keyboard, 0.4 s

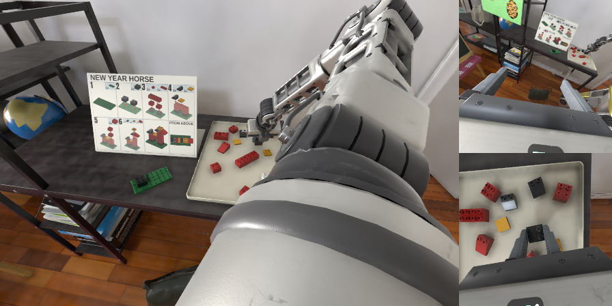R 117 474 599, -3 88 47, 100 0 7, 30. L -436 248 -303, -9 34 94, 99 -4 11, 110. Base. Head -62 43. Camera 524, 0 68 74, 100 0 0

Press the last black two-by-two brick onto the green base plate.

R> a89 r15 s38 q7 x30
